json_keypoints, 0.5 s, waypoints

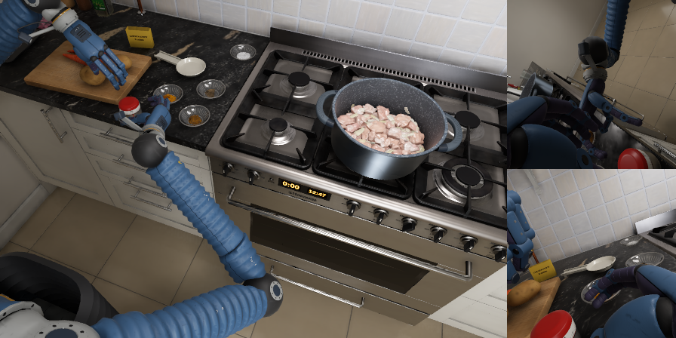R 689 21 962, 34 84 -41, 94 -34 8, 94, tips 15 -15 142, 24 93 142, 7 93 142, -9 32 66. L 690 100 1068, 19 -5 -98, 27 96 0, 81, tips 15 3 142, 23 -94 143, 6 -92 142, -11 -87 137. Camera 80 -557 1690, 58 20 -79, 35 -94 2
{"right": {"points": [647.9, -80.8, 1012.0, 635.7, 39.9, 958.0, 742.2, 1.1, 966.8], "thumb": [14.6, -15.5, 141.6], "index": [23.7, 93.2, 142.2], "middle": [6.6, 93.2, 141.9], "ring": [-9.0, 32.0, 65.9]}, "left": {"points": [666.6, 106.3, 1185.3, 703.6, 148.5, 1067.8, 676.0, 51.0, 1067.8], "thumb": [15.3, 3.3, 142.2], "index": [23.2, -93.8, 142.6], "middle": [5.9, -92.5, 142.3], "ring": [-10.7, -87.1, 137.2]}}

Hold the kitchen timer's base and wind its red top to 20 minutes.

{"right": {"points": [628.8, -129.4, 1047.6, 617.6, -9.2, 993.6, 721.7, -46.9, 1002.2], "thumb": [14.8, -11.6, 143.2], "index": [23.7, 93.9, 142.0], "middle": [6.6, 94.2, 141.7], "ring": [-8.9, 31.3, 70.3]}, "left": {"points": [634.9, 121.0, 1207.9, 676.5, 160.7, 1092.0, 660.2, 65.3, 1093.9], "thumb": [15.4, 3.7, 142.1], "index": [23.1, -88.3, 142.6], "middle": [5.8, -87.0, 142.3], "ring": [-10.7, -87.3, 137.2]}}
